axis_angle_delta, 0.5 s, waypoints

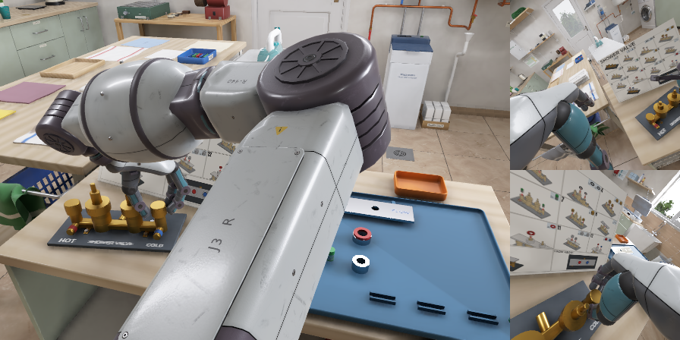R 750 4 75, 1 1 -100, 62 -79 0, 31, tips 21 32 153, 34 83 155, 9 83 154. L 674 349 314, 0 0 -100, -100 0 0, 119, tips 21 14 152, 30 -130 154, 6 -130 154. Camera 165 -341 547, 84 19 -51, 22 -98 -1

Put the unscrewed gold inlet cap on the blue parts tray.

right position: -0.1 -0.1 0.0; rotation: -0.45 0.50 0.74 1.5; gripper: 2.0; thumb: 0.0 0.5 0.0; index: 0.0 -0.8 0.0; middle: 0.0 -0.5 0.0
left position: -0.1 -0.1 0.1
